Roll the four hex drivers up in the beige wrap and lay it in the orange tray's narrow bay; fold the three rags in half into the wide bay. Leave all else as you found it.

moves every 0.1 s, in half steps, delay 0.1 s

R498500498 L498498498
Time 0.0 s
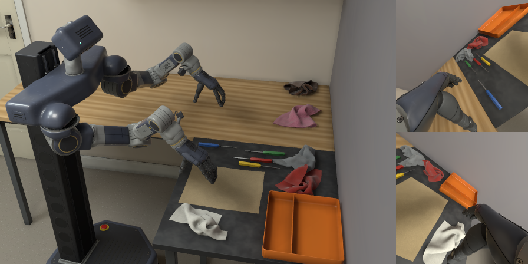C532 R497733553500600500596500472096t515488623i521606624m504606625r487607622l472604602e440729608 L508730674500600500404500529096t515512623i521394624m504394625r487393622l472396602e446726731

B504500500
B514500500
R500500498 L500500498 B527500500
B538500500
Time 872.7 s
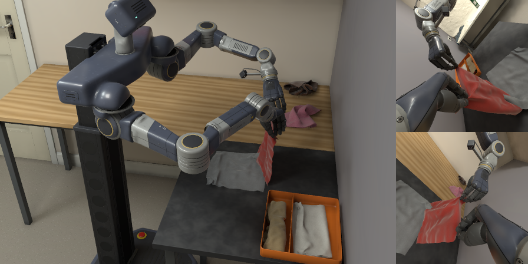C532 R565720594531595505528486595000t513540624i521547625m504550626r488547622l472549609e494681508 L572723631526595482514514598000t515462626i522448626m504448626r488453622l472451609e506669713

R480520502 L478516502500500496500
R478518502498500496500 L478516502500500496500e487504509
R476516504 L476516504500500496500e483500511
R472514504500500496500 L472516504498500496500
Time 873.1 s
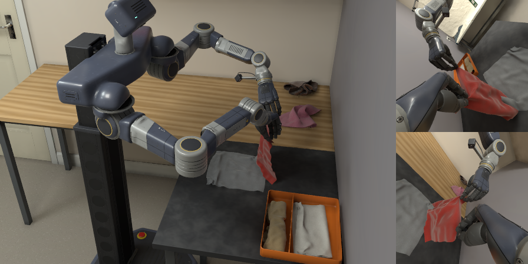C532 R561725595533594504528486595000t513540624i521547625m504550626r488547622l472549609e492682506 L568727632529594482515514598000t515462626i522448626m504448626r488453622l472451609e503670716

R467514506500500496500e493498491 L470514504498500496500
R465514505498500496500 L468514504500500496500
R463514505498500496500 L465514505500498496500
R462514505498500496500 L463514505498498496500
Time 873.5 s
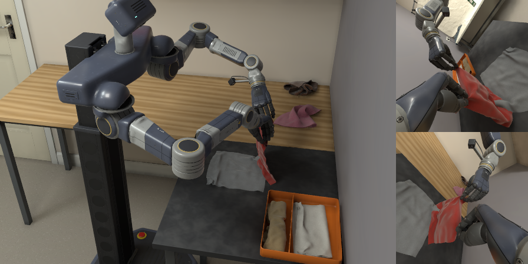C532 R555728596536593503527486595000t513540624i521547625m504550626r488547622l472549609e490682504 L562731633531593482515514598000t515462626i522448626m504448626r488453622l472451609e498671719

R461512507500498494500 L465514505498500494500
R463514505498498496500e493500491 L467514506
R465514505498500496500e494500494 L467514506500500496500
R467516506e494506494 L470514504500500496500
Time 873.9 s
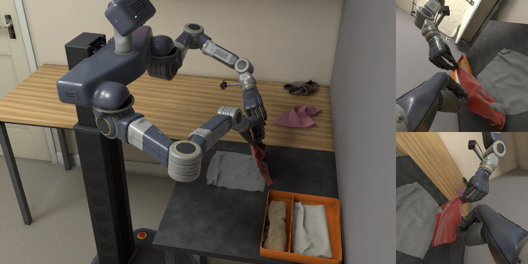C532 R548731598539592503526486595000t513540624i521547625m504550626r488547622l472549609e488682501 L555734634535592481515514598000t515462626i522448626m504448626r488453622l472451609e491674722

R467516506500500496500e494512496 L470514504500500496500e477504508
R470514504498500496500 L470514504500500496500e477502508
R470514504498500496500 L469514506498500496500e475504508
R469516506 L470514504e475512508
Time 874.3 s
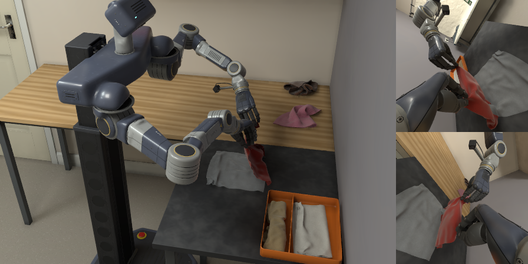C532 R541735599542591502526486596000t513540624i521547625m504550626r488547622l472549609e487684500 L548737635538591481515514598000t515462626i522448626m504448626r488453622l472451609e485675724

R469518506498498496500 L472514504500500496500e477510506
R470518504 L472516504500500496500e477508506
R472514504500500496500 L474514504500502496500
R474516504500500496500 L474516504500502496500
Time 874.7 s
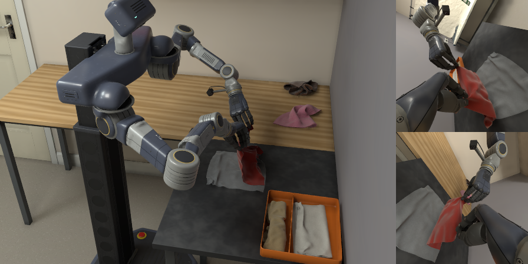C532 R535739600544590501525486596000t513540624i521547625m504550626r488547622l472549609e486689500 L543741636540589481515514598000t515462626i522448626m504448626r488453622l472451609e479676726

R476520502498500496500 L476516504
R476520502 L476518502498500498500
R478520502500500498500 L478518502498500496500
R478520502498500496500 L478518502
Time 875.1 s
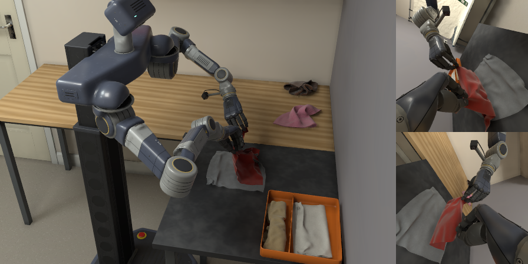C532 R530743601547588501525486596000t513540624i521547625m504550626r488547622l472549609e483695500 L538745637542588480517514598000t515462626i522448626m504448626r488453622l472451609e473680727

R480522502 L478520502500500498500
R480522502500500498500 L480522502500500498500e486506503
R480524500500500498500 L480522500500502498500
R482526501500502498500 L482522503500502496500
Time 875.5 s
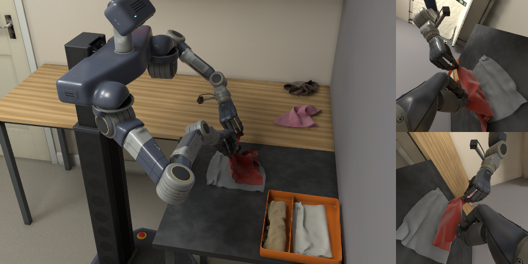C532 R527747602548588500524486596000t513540624i521547625m504550626r488547622l472549609e481702500 L534749638544587479517514598000t515462626i522448626m504448626r488453622l472451609e469683727

R484526501498502496500 L482524503
R484526501 L484524501500500498500
R484526501 L486524501500500498500
R488526501500500498500 L488524501500500498500
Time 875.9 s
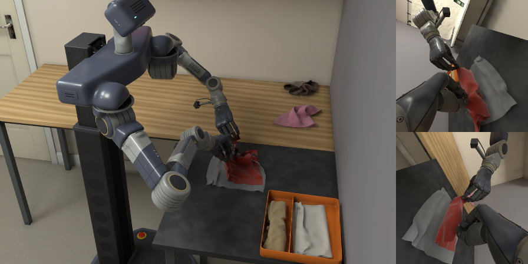C532 R523754602550586499525486596000t513540624i521547625m504550626r488547622l472549609e477710501 L530755638546586479518514597000t515462626i522448626m504448626r488453622l472451609e465687727

R490526501500500496500 L490522501500500498500
R490526499498500496500 L490522499500502496500
R490526497e488516501 L490524499
R492526499500500498500e486516503 L492524499498500498500
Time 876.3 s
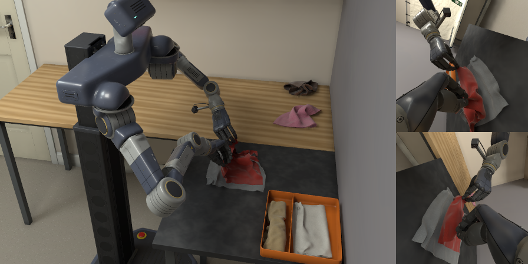C532 R521760603552585499525486596000t513540624i521547625m504550626r488547622l472549609e473716501 L528761639548585479519514597000t515462626i522448626m504448626r488453622l472451609e462692727

R492526499500500496500e482520503 L494524500498500498500
R494524500 L494522500500502496500
R496514500 L494514500
hold
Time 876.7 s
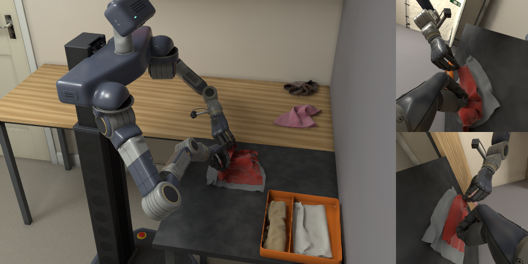C532 R520765602554584499525486596000t513540624i521547625m504550626r488547622l472549609e470720502 L527766639549584478520514597000t515462626i522448626m504448626r488453622l472451609e459697725

hold
hold
R496492500498502496500 L496490500498500496500e504482504
R494482500497502492500 L492482499499498492500e503466508
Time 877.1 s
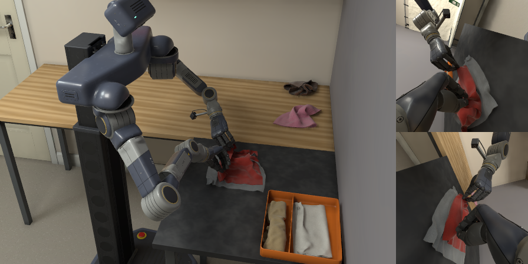C532 R520766602554584498525486596000t513540624i521547625m504550626r488547622l472549609e470720502 L527766639550584478520514597000t515462626i522448626m504448626r488453622l472451609e459697725

R492478499497502490500 L490480501499498492500e499462510
R494478500499502490500 L490478501497500492500e502464506
R494478502499502492500 L492480501497500490500e502464506
R494480502499500492500 L492482499499498490500e502468504
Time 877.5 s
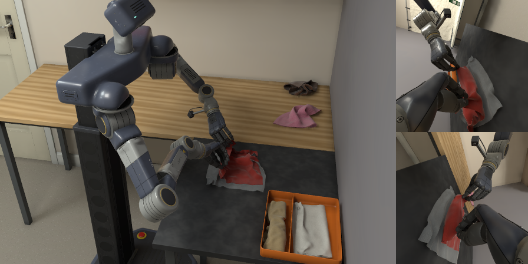C532 R519761603560580496525486596000t513540624i521547625m504550626r488547622l472549609e468722503 L525762639555580476520514597000t515462626i522448626m504448626r488453622l472451609e459689727

R496488500498500494500 L494490500e502482502
R496496498 L496496500
hold
hold
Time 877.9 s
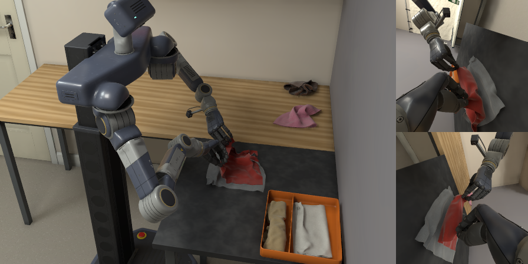C532 R518759603562578495525486596000t513540624i521547625m504550626r488547622l472549609e468723503 L525760639558578477520514597000t515462626i522448626m504448626r488453622l472451609e459685727

hold
hold
R498500500
hold
R498500500
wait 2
L498498500t501486495r499499500
Rt502502499i500502501m500504500r499507501l498507501 Lt500494497i499501499m500497499r499492501l498494501
R498496498t502488500i501519503m500513500r499517501l498516502 L498496502t500509499i500487501m500485500r499480502l497483502
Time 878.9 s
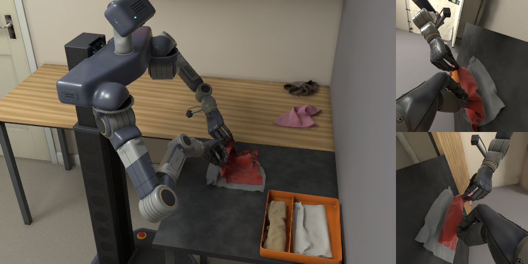C532 R518759603562578495525486596000t513540624i521547625m504550626r488547622l472549609e468723503 L525760639558578477520514597000t515462626i522448626m504448626r488453622l472451609e459685727

Rt502478500i500524501m500524500r499526500l500527500 Lt500519499i500477499m500479500r498471501l499477501
Rt501479501i500524500m500518500r500519500 L498496500t500521500i500479500m500485500r500479500l502480499
R496498498m500513499r501509499l502511499 L500496500i500486499m500489500r501490498
R496496498i500507499m500506500r501506499l501505499 L500498502t500505500r502497498l502493499e506490502
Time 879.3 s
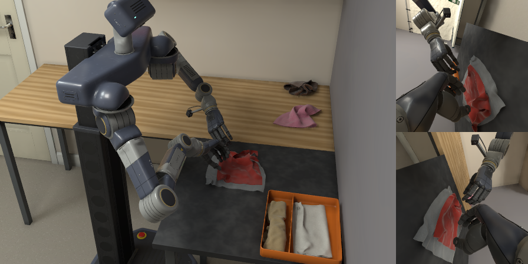C532 R518759603562578495525486596037t515520624i521572626m504572626r487572623l471576610e468723503 L525759640558578477520514597037t515480625i521427626m504429625r486425623l471426610e459685727

Rm500503500 L498498502r501499499e502492502
R498498498i500501499r500503500 Le500496502
R498498498 L498496500
hold
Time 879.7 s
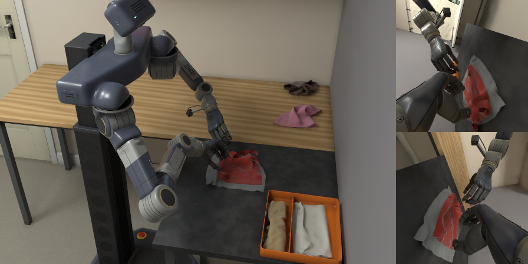C532 R518758602562578495525486596044t515517625i521576625m504576625r488577622l472579609e468723503 L525759640558578477520514597043t515482625i521424626m504424626r488423622l473421609e459684728

hold
hold
R500484496500506506500 L504484502502494506500
R503470492501512512500 L508468503505488512500
R503466492503514516500 L508464503505484514500
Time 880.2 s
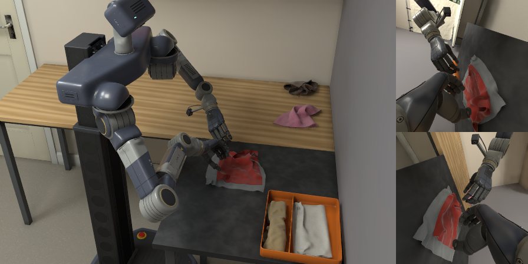C532 R518757602561579494527487595044t515517625i521576625m504576625r487577622l472579609e469722503 L525758641557579478518514597043t515482625i521424626m504424626r488423622l473421609e460681728

R503468490503516516500 L508466503505482514500
R501472492503518514500 L506472504505480514500
R499478492503518514500 L504476504503480512500
R497482492505520514500 L504482504503480512500
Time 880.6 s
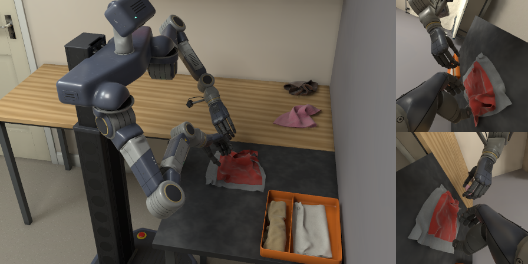C532 R519751600551585490538489592044t515517625i521576625m504576625r487577622l472579609e473721505 L527752642550585487505512599043t515482625i521424626m504424626r488423622l473421609e470664726

R497486492505520512500 L502490504501486510500
R498492494503512508500 L498496502e504494496
L498498500500498500500e496506504
Le494510506
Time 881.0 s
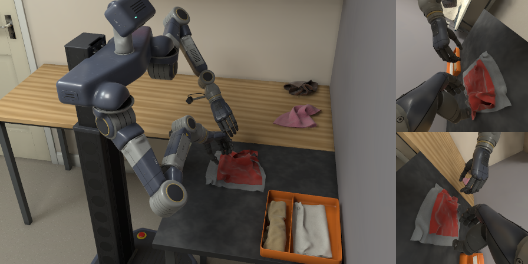C532 R519748599540591486552490585044t515517625i521576625m504576625r487577622l472579609e475722508 L528749643544590494492510599043t515482625i521424626m504424626r488423622l473421609e474657724

Le492512505
Le492512505
Le487518507
Le481526509
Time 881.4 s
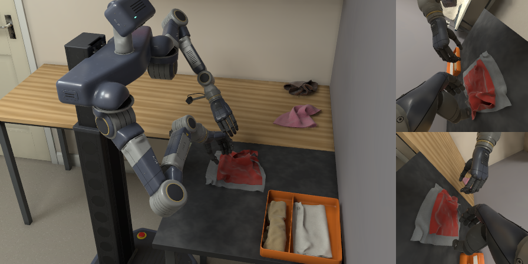C532 R519748599540591486552490585044t515517625i521576625m504576625r487577622l472579609e475722508 L528749643544590495492510599043t515482625i521424626m504424626r488423622l473421609e472659725

L496498500e473534510
R496498500500502500500 L496498500e471538510
R496494496502510506500 L500494502502490506500e500502500
R499492492505518510500 L500490506501478514500e537442485
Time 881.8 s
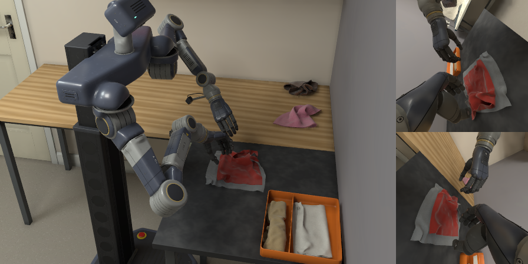C532 R519748599540591486552490585044t515517625i521576625m504576625r487577622l472579609e475722508 L528749643544590495492510599043t515482625i521424626m504424626r488423622l473421609e467666727

R499490490509524513500 L500488506499474516500e519462489
R497490490509526515500 L500490506497472516500
R492492493509528515500 L497492508495470516500
R492494493509528513500e503510516 L497492510495470518500
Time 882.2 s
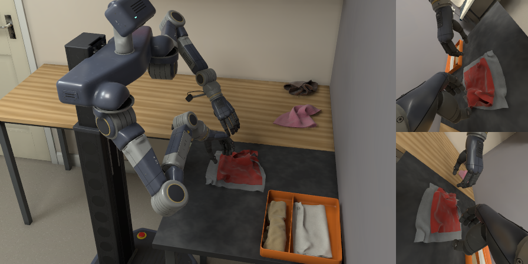C532 R518746597528595485567492574044t515517625i521576625m504576625r487577622l472579609e475725511 L528747645534594501473508596043t515482625i521424626m504424626r488423622l473421609e468662726

R495494492511528513500e501510514 L497494512495468518500
R495496490511528513500e499512514 L497496510495470516500e486522503
R496498494506518506500 L496498504497480510500e496504502
L496498500
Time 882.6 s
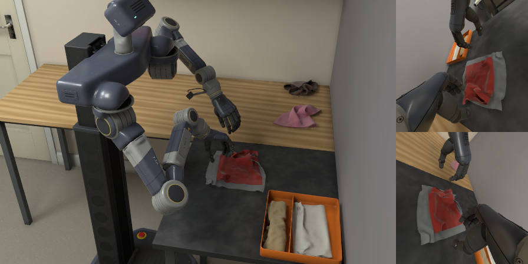C532 R516745595515598488582494557044t515517625i521576625m504576625r487577622l472579609e475727515 L527746647521598504450507587043t515482625i521424626m504424626r488423622l473421609e463668727

hold
R496500498500500500500
hold
hold
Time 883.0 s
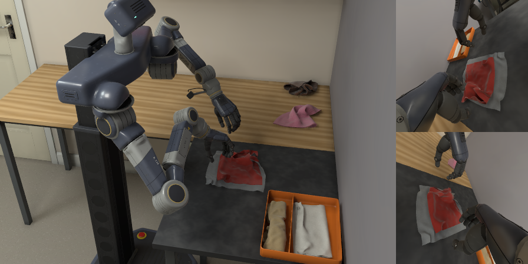C532 R516745595514598488583495555044t515517625i521576625m504576625r487577622l472579609e476727515 L527746648519598504448507585043t515482625i521424626m504424626r488423622l473421609e463668727

R504508504503510508500t500496500i500504500m500504500r500504500l500504500 L509506491501492510500t500503500i500497500m500497500r500497500l500497500
R511516509507522519500t500488500i500512500m500512500r500512500l500512499 L521510484503484518500t500512500i500489500m500488500r500489500l500489499
R513520511506524521500t500481500i500519500m500519500r500518500l500517497 L525512482502480520500t500519500i500481500m500481500r500482500l500485498
R513520509507524519500r500515500 L523514484502480522500r500485500
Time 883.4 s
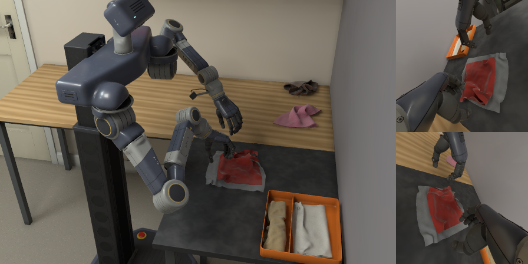C532 R517747596506599490588499548053t515513625i521581625m504581625r487582622l472584609e477729518 L529747646512599506442502582052t515486625i521420626m504420626r488419622l473416609e470672727

R509520509507522519500 L519516483502482520500
R506520506507520517500 L517516483503484518500r500497500l500497499
R506520506505518514500 L515516487503486516500
R508520505505518514500 L515516489501488514500
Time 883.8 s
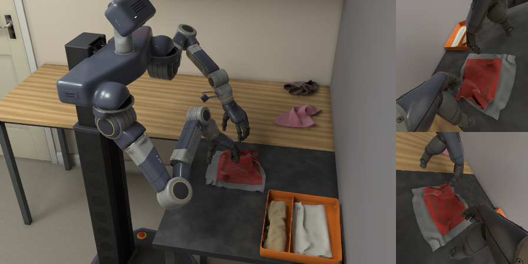C532 R519752599490599495594511533083t515498625i521596625m504596625r487597622l472597606e478731524 L533751643495600508432491573082t515502625i521405626m504405626r488404622l473405607e484676725

R506522504505516512500 L513518489501488512500
R504522504503512510500 L511518489503490510500
R502522502503510508500 L507518490501492510500
R502522502503508508500 L507518492501492508500
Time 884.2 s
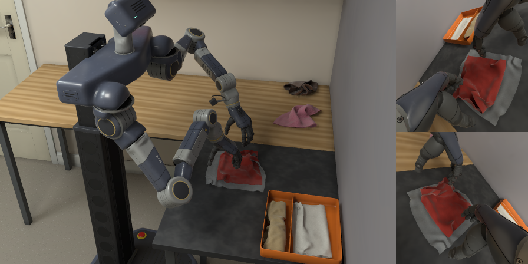C532 R521757600480598500596520522083t515497625i521596625m504596625r487597622l472597606e478732527 L536756641484598509427482566083t515502625i521404626m504405626r488404622l473404606e493679722

R500522500502506506500 L502520494502494506500
R498522500502504504500e496502498 L500522496502498504500
R498524500 L500522498
R498524500 L498522498500500502500
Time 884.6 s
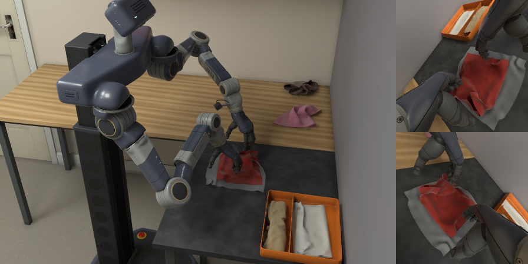C532 R521762601475597502595524518083t515497625i521596625m504596625r487597622l472597606e477733528 L537760639478597508426478563083t515502625i521404626m504405626r488404622l473404606e496682720

R496524500500500502500 L498522498
R496524498 L496524498502500500500
R496524498 L494524498
R496522500500500500500 L494522500
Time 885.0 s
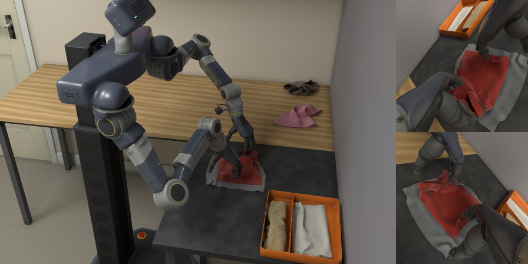C532 R521768601474596503595526518083t515497625i521596625m504596625r487597622l472597606e475735528 L537766639477597509426476563083t515502625i521404626m504405626r488404622l473404606e498686719

R496514498 L496514500
L498504500500500500500
hold
hold
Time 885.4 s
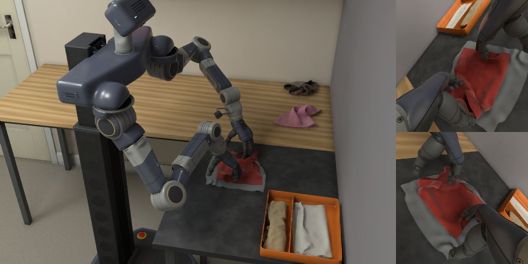C532 R521771601473596502595526518083t515497625i521596625m504596625r487597622l472597606e473736528 L537769639477597509426476563083t515502625i521404626m504405626r488404622l473404606e498688719

hold
hold
R498498500
R498496500
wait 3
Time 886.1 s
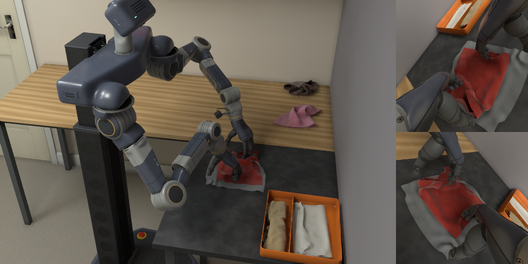C532 R521771601474596502595526518083t515497625i521596625m504596625r487597622l472597606e473736528 L537769639477597509426476563083t515502625i521404626m504405626r488404622l473404606e498688719

R498502498 L494498502502498502500e504492500
R496504500 L488498505502496502500e500490502
R496504500 L485500507500494502500
R494502500 L485500507500496502500
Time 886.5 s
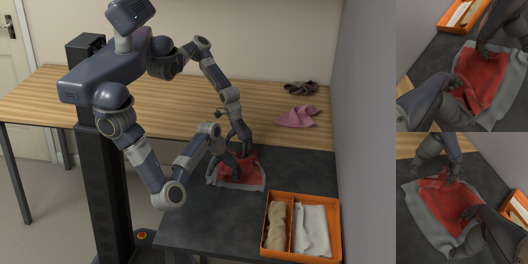C532 R520772601473596502595526518083t515497625i521596625m504596625r487597622l472597606e473737528 L536769640476596510425475561083t515502625i521404626m504405626r488404622l473404606e498687719

R492502499 L484498505
R490500501 L484498503
R488498501 L484500503
R484498503 L484500503
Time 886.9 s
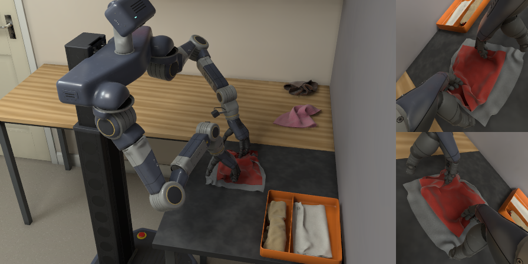C532 R519772601474596503595526518083t515497625i521596625m504596625r487597622l472597606e472737528 L533769642475596509425474560083t515502625i521404626m504405626r488404622l473404606e495687720

R480500502 L482500505
R480500502 L482500505
R480500502 L482498503
R480498502 L482498503
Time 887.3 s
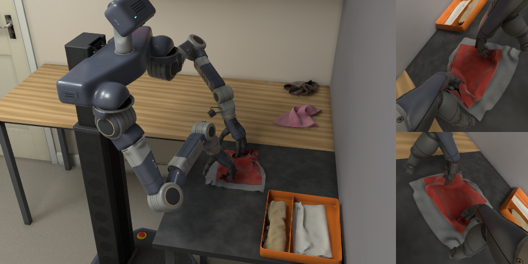C532 R515772602474596503595526518083t515497625i521596625m504596625r487597622l472597606e470738528 L529769643475596509425474560083t515502625i521404626m504405626r488404622l473404606e492687721

R482498503 L484500505
R482500503 L482498505
R482500503e500498498 L480496504
R482498503 L482496505
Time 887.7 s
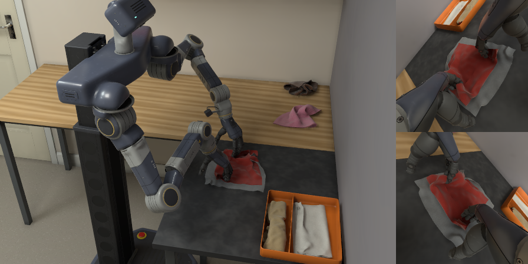C532 R511772603473596503595526518083t515497625i521596625m504596625r487597622l472597606e468740528 L525769644475596509425474560083t515502625i521404626m504405626r488404622l473404606e489687723

R482498503 L482496505
R482498503 L482496505
R482496503 L480496504
R482498503 L482496505
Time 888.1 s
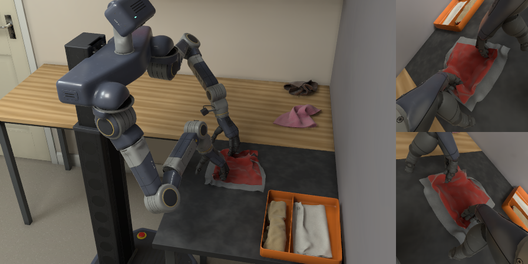C532 R508772603474596502595526518083t515497625i521596625m504596625r487597622l472597606e468740528 L522769645475596509425474560083t515502625i521404626m504405626r488404622l473404606e485686724

R488500501 L488496503
R494500500
hold
hold
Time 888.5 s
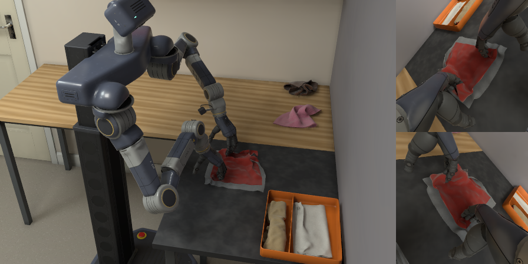C532 R506772604474596502595526518083t515497625i521596625m504596625r487597622l472597606e467741528 L520768646475596509425474560083t515502625i521404626m504405626r488404622l473404606e483685725

hold
hold
R492498499 L490498501
R486498501 L484498503
R484498503 L482498505
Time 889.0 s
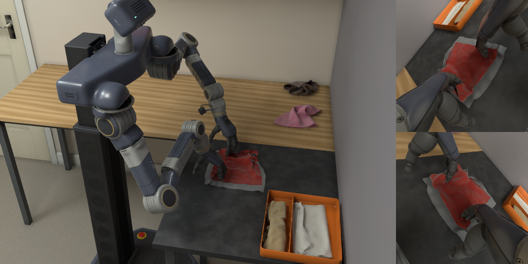C532 R506772604473596502595526518083t515497625i521596625m504596625r487597622l472597606e466741528 L519768646475596509425474560083t515502625i521404626m504405626r488404622l473404606e483685725

R484498503 L482498505
R484498503 L482498505
R484498501 L482498505
R484498501 L482498505
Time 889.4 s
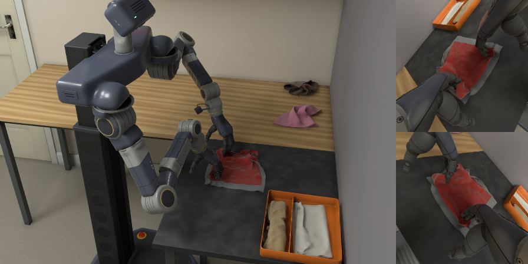C532 R502771605474596502595526518083t515497625i521596625m504596625r487597622l472597606e465742529 L516768647475596509425474560083t515502625i521404626m504405626r488404622l473404606e479685726

R484496501 L482498505
R486496501 L482498503
R486496503 L484498503
R484496503 L484498505
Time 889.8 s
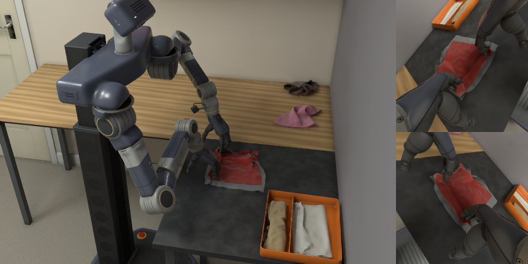C532 R500771605474596502595526518083t515497625i521596625m504596625r487597622l472597606e464742529 L512768648475596509425474560083t515502625i521404626m504405626r488404622l473404606e475684727

R484496501 L482498505
R486496501 L480496504e488488501
R486494501 L482496505
R486494503 L482496505
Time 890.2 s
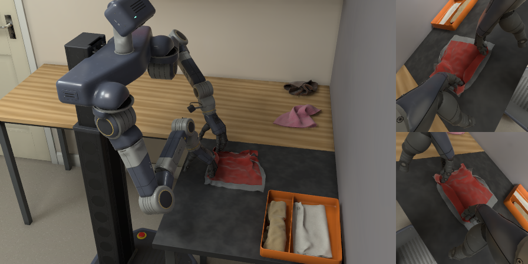C532 R497770606474596502595526518083t515497625i521596625m504596625r487597622l472597606e463743530 L509767649475596509425474560083t515502625i521404626m504405626r488404622l473404606e471682727

R486494503 L482496503
R484494501 L484496505e488488501
R484494501 L482496505e494478502
R484492501e508498501 L482494505e498474500
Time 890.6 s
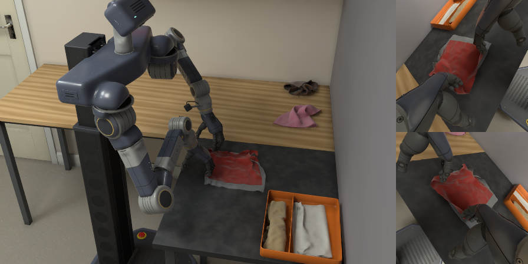C532 R494769606474596502595526518083t515497625i521596625m504596625r487597622l472597606e463743531 L505767651475596509425474560083t515502625i521404626m504405626r488404622l473404606e468680728

R482490503e508498503 L482494505e498474500
R484490503 L482494505e496474500
R484490501 L482494503e496480498
Le500486500
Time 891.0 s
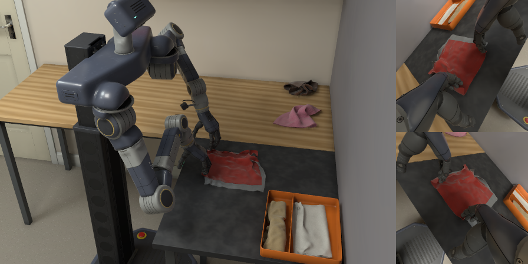C532 R491767607474596502595526518083t515497625i521596625m504596625r487597622l472597606e463743531 L502766652475596509425474560083t515502625i521404626m504405626r488404622l473404606e467674728

R494498500 L496498500
hold
hold
hold
